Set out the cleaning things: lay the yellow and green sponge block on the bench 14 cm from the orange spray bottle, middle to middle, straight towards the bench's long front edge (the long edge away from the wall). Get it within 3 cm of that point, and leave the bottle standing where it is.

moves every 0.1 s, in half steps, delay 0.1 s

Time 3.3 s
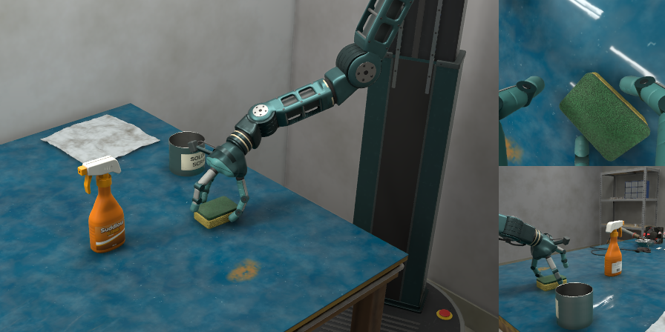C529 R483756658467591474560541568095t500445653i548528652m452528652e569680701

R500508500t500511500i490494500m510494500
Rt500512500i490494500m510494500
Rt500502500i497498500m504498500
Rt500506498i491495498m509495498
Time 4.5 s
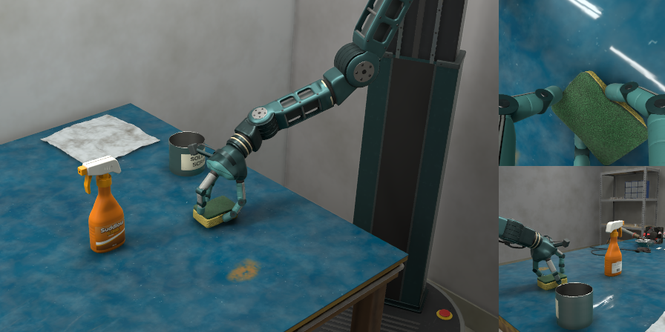C529 R483757658467591475560541568057t500467652i533519652m466519652e568680701

R491452471
R483454451i497498500m504498500
R471464433498502502500
R462474421i496498500m505497500
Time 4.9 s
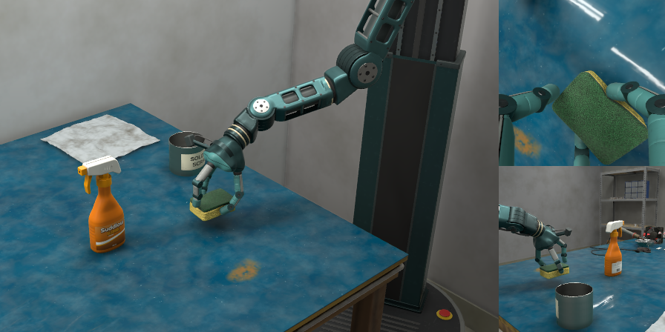C529 R481747651466591475560541568063t500462653i535520653m465520653e569680699

R458486420m505497499
R461490428498502500500i495497499
R466494441498502502500
R476498456m505497499
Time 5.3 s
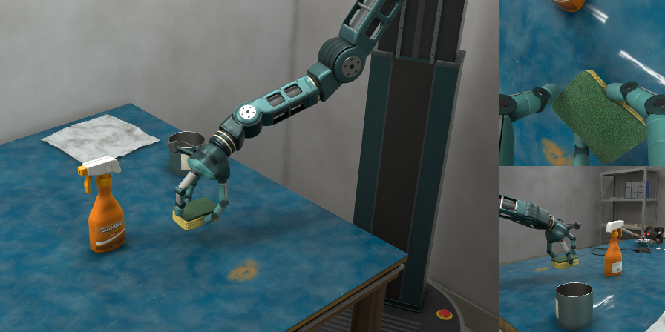C529 R473745636466590474561543567061t500462653i534520653m466520653e557672689

R486498477i495497499
Rm505497498
hold
hold
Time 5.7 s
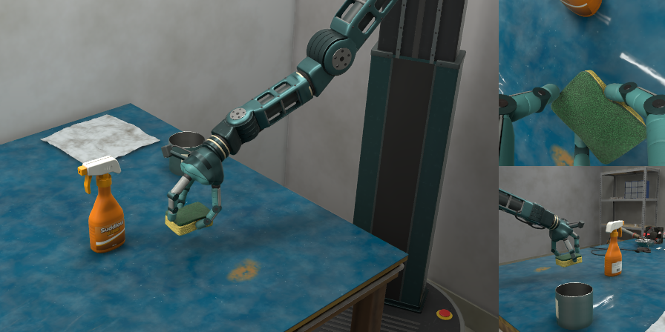C529 R469744630465590474561543567060t500462653i533519653m467519653e550665684

hold
Ri495497499
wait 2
Re504508502
Ri495497498e508516503
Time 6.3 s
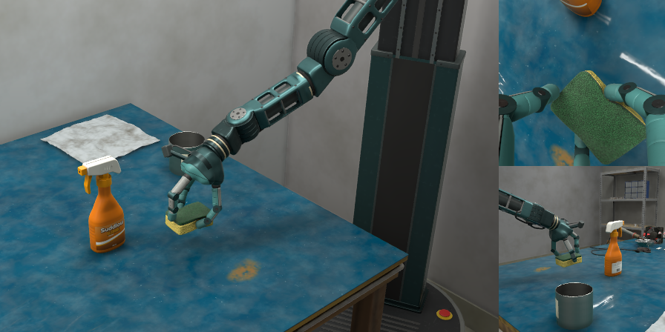C529 R469744630465590474561543567059t500462653i533519653m467519652e550666684

R500498498e511520505
Rm504497500e511522505
Re513526507
Ri497498499e513530507
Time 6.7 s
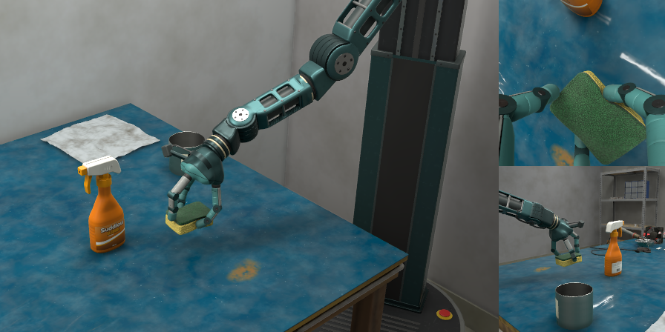C529 R469744630465590474561543567058t500462653i531518652m467519652e552669685

Rm505497499e513532507
Re513532507
Ri497498500e513534507
Re513536507
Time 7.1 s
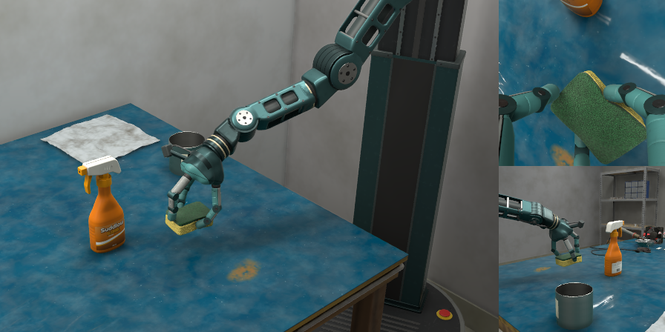C529 R469744630465590474561543567059t500462653i532518652m467519653e555676686

Ri497498500e511538507
Rm505497498e511540505
Re509542505
R500498500e509542505
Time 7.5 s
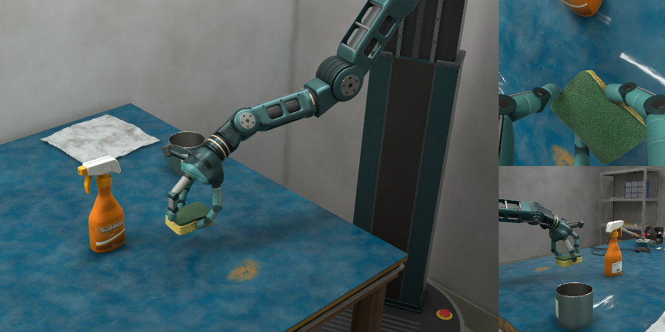C529 R469744630465590474561543567059t500462653i533519653m467519653e557684687

Re506542503
Re504544504
Re504546502
Re502544502
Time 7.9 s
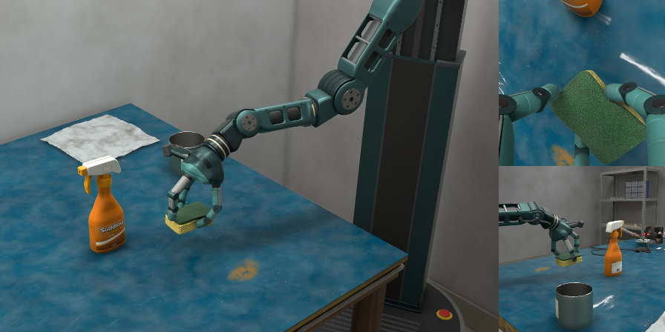C529 R469744630465590474561543567059t500462653i533519653m468518652e558693688

Re500542500
Re500542500
Ri496497499m504498500e498542498
Re496540498
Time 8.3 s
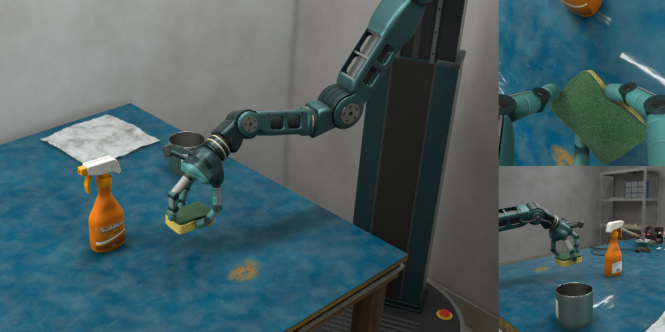C529 R469744630465590474561543567059t500462653i533519653m468518652e559703688

Re496538498
Ri495497498m504498499e496538496
Re494538497
Re494538497
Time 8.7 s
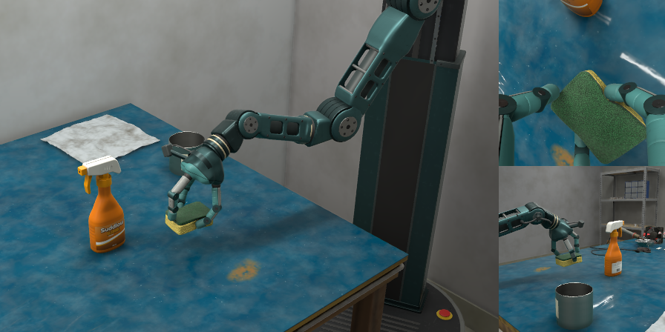C529 R469744630465590474561543567059t500462653i533519653m468519653e558711688

Re491536495
Re491536495
Ri497498500e489534495
Re489534495
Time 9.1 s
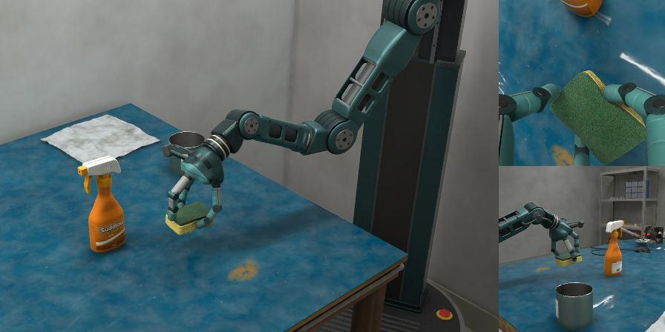C529 R469744630465590474561543567058t500462653i532518652m467519653e556719687

Re489534493
Re487534493
Re487532493
Rm504498498e487530493
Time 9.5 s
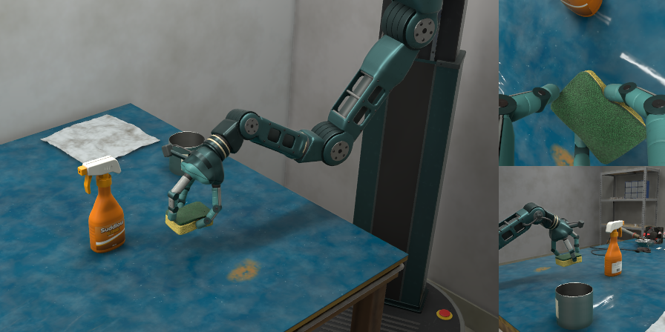C529 R469744630465590474561544567059t500462653i533519653m467519653e554726686

Re487528493
R500500500e487528493
Re487528493
Re485526491
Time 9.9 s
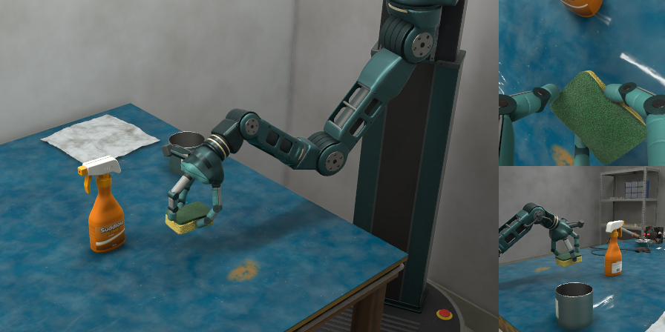C529 R469744630465590474561543567059t500462653i533519653m467519652e551732684

Re485526491
Re485526491
Rm504497500e483526492
Re485524491
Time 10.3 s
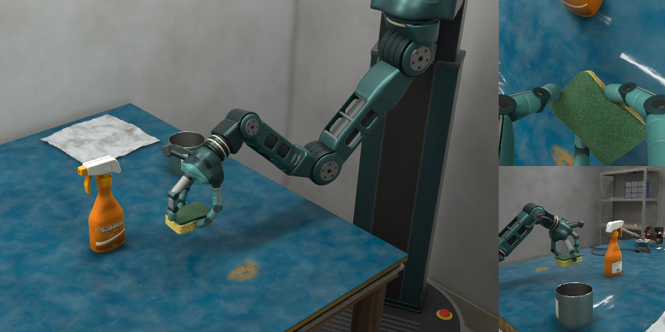C529 R469744630464590474561544567059t500462653i533519653m467519652e548738683

Re487518493
Re489514495
Re491514495
Re491512495
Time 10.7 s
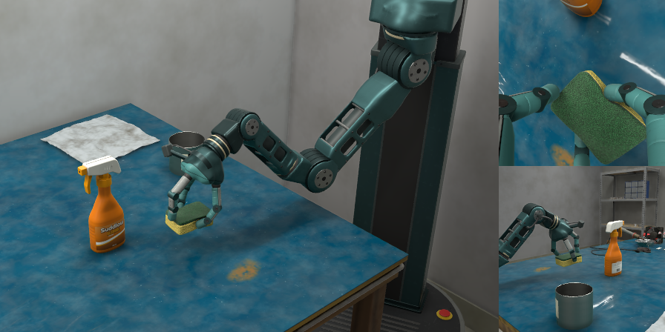C529 R469744630465590474561543567059t500462653i533519653m467519653e545742681

R500502500m505497499e494510497
Ri496498499e494508497
hold
Re496508496
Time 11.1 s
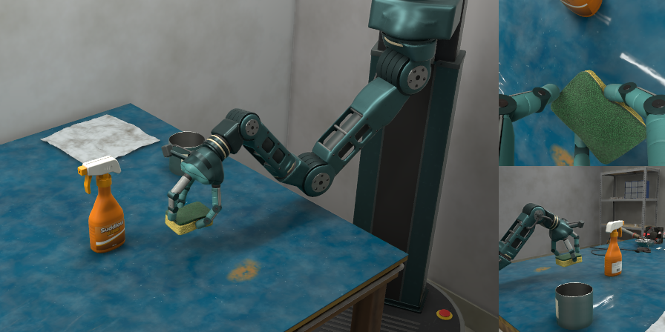C529 R469744630465590474561543567059t500462653i533519653m467519653e543744680

hold
hold
hold
hold
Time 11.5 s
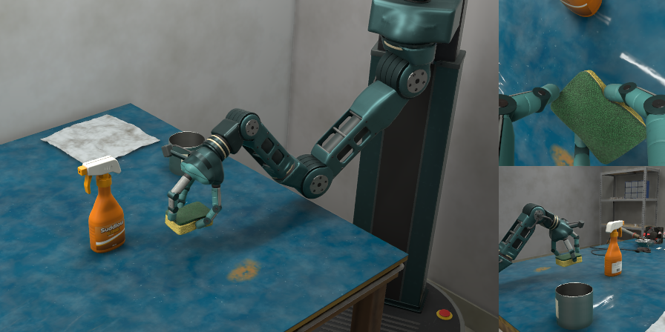C529 R469744630465590474561543567059t500462653i533519653m468519653e543745680

R490502485
R479502466
R464502445500502502500
R455504436498502502500
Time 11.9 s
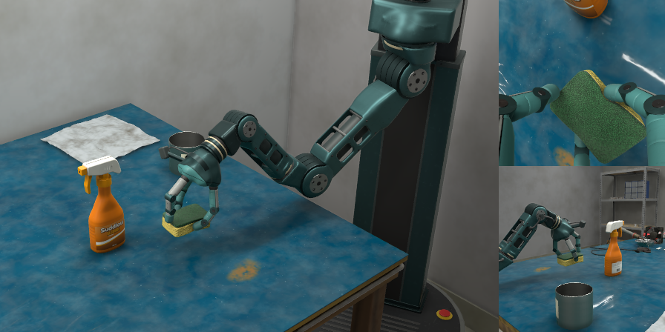C529 R467744627465590474561543567059t500462653i533519653m468519653e542743678

R449504429498502502500
R445508427498502502500
R443516427498502502500
R443524433498502504500
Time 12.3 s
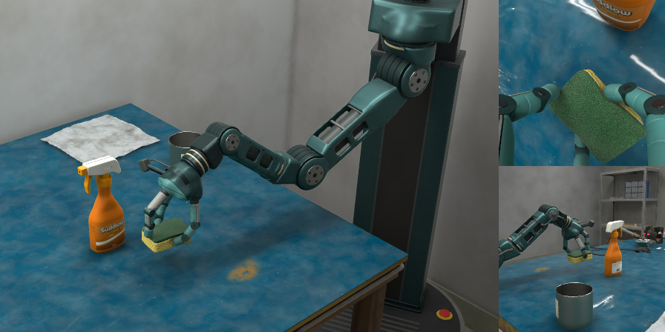C529 R456745613464590474561544566059t500462653i533519653m468519653e537733670

R451532449
R462540464
R476540480
R489534491t500498500i499499499m501499499
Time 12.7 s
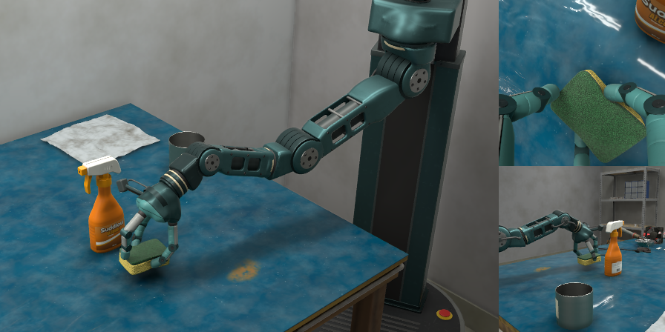C529 R446752601463589474562545565059t500462653i533519653m468519653e533718665

R496524498t500492500i504503499m496503499
R498514498t500487500i511506499m489506499
R500506500t500485500i515509499m485509499
Ri514508499m486508499
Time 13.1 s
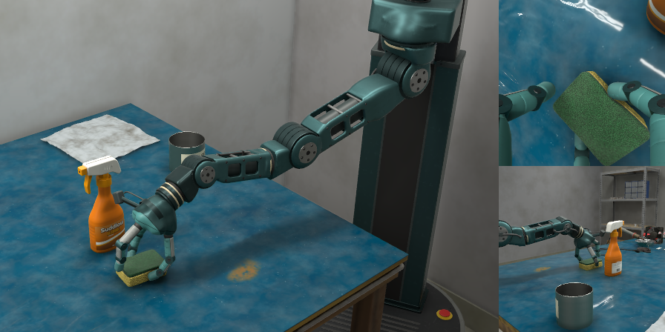C529 R445757600462589474561545565073t500454653i538522652m462522652e532715664

Ri507504500m493504500
Ri501501501m499501501
R500498500
R500486500
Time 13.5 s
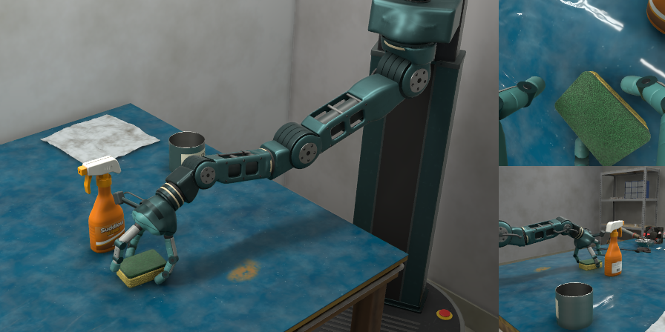C529 R445757600462589474561545565097t500444653i550529652m450529652e532716664

R502468502
R509444507
R519430514
R530424521
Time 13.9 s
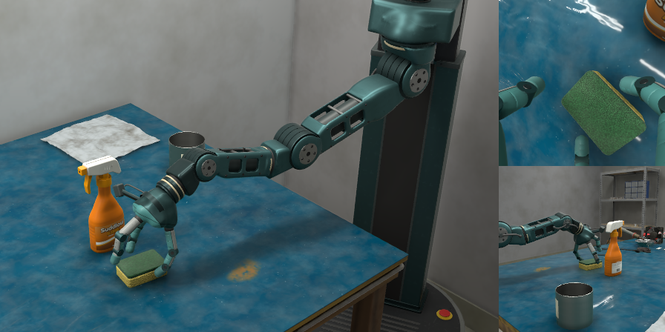C529 R445753600462589474561546565096t500444653i549528652m451528653e532717664

R537430526
R537446526
R530464521
R517482512
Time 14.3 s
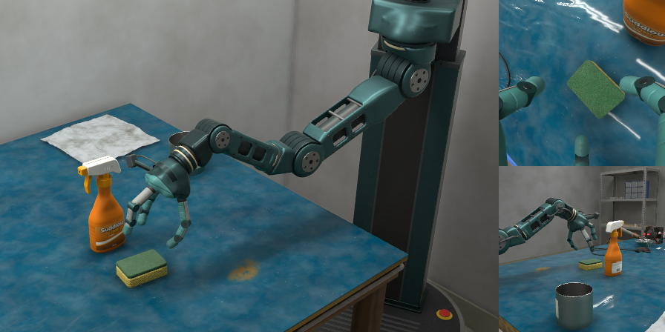C529 R452737606462588473561546565096t500444653i549528652m451528653e534723666

R506494503
hold
hold
R500500500
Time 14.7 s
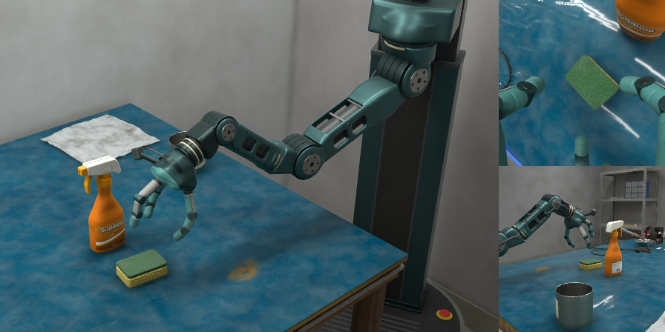C529 R455734607462589474561546565096t500444653i549528652m451528653e535724666

hold
hold
hold
hold
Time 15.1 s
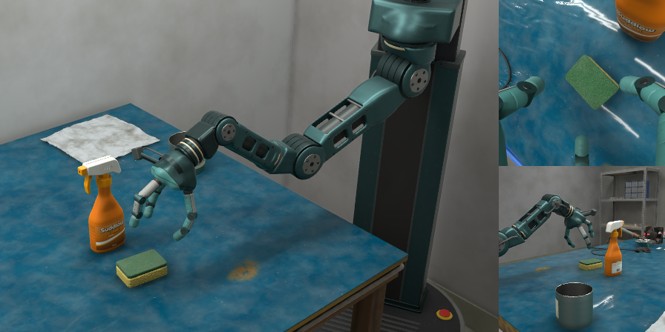C529 R455734607462589474561545565096t500444653i549528652m451528653e535724666

hold
hold
hold
hold
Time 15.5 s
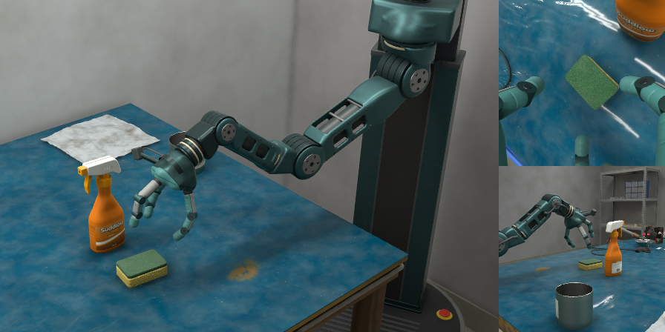C529 R455734607462589474561545565096t500444653i549528652m451528653e535724666

done
